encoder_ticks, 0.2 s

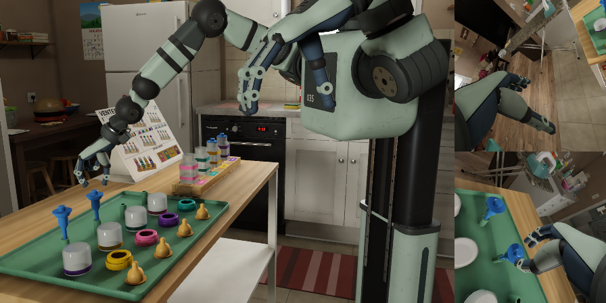R joints 119 -12 -10 83 -2 -1 21, 639 -194 147, 0 0 -100, 99 -17 0, 33, tips 13 17 104, 20 62 105, 5 62 106, -8 34 55. L joints 153 -8 -77 119 -69 -18 -22, 386 409 395, 0 0 -100, -100 0 0, 81, tips 13 10 103, 18 -89 104, 3 -90 105, -11 -90 102. Torso joints 792. Base. Camera 571 820 442, -26 -94 -23, -96 27 -1
3402,1915,1936,2995,2020,2042,2282,33,13,17,104,20,62,105,5,62,106,-8,34,55,3789,1961,1174,3403,1262,1845,1801,81,13,10,103,18,-89,104,3,-90,105,-11,-90,102,792,0,0,2048

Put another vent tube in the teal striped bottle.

3400,1918,1934,2994,2018,2043,2280,34,13,17,104,20,63,105,5,63,105,-8,34,55,3789,1961,1174,3404,1262,1845,1801,81,13,10,103,18,-89,104,3,-90,105,-11,-90,102,792,0,0,2048
